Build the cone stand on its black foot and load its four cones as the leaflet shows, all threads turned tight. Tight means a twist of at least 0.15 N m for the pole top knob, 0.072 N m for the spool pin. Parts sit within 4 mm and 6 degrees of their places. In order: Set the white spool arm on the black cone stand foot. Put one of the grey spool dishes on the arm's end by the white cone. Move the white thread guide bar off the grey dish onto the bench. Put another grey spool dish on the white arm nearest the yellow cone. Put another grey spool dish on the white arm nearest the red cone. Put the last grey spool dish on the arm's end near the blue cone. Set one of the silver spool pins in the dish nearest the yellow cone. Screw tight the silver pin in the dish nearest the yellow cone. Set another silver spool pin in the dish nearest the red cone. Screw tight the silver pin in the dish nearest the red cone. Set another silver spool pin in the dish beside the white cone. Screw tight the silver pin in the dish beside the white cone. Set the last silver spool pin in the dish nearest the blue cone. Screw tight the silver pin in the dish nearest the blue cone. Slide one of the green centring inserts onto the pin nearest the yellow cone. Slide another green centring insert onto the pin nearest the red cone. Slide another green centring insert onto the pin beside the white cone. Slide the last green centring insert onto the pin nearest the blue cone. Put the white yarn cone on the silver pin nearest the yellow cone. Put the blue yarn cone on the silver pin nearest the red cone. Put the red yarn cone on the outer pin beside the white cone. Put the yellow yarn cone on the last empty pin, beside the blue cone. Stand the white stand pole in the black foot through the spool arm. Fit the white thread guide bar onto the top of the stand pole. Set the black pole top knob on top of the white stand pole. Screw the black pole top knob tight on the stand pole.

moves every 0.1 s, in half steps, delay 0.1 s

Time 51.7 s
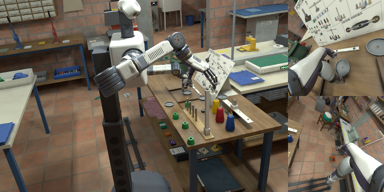C526 R550624525500600500597500474096t515488623i521606624m504606625r487607622l472604602e457596489 L565730744500600500427500432084t515503625i524403625m506404625r490460566l478461559e463679734

hold
hold
L500518500
L500538502
L500548500
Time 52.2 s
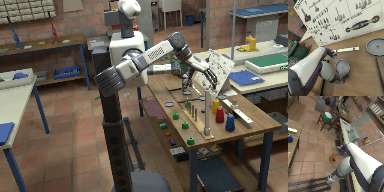C526 R550624525500600500597500474096t515488623i521606624m504606625r487607622l472604602e457596489 L565732744500600500427500432084t515503625i524403625m506404625r490460566l478461559e463679733

L500542502
L500526500
hold
hold
